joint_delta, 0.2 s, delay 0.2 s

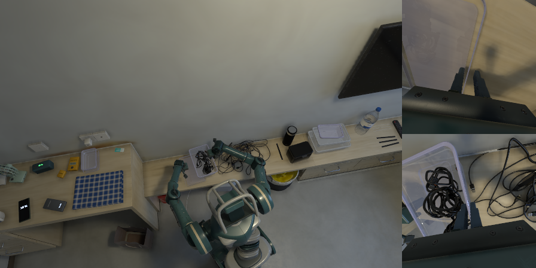R joints 55 34 -50 86 64 -89 52, 548 -173 135, 16 23 -96, -20 -95 -25, 8. L joints 82 3 -119 42 -77 57 25, 617 65 35, 15 -4 -99, 24 97 -1, 22. Torso joints 118. Base. Camera -224 236 1998, 46 -21 -86, -51 -86 -7

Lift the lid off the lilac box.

R499501502501502501500497 L489492503473503500483500 B500500500
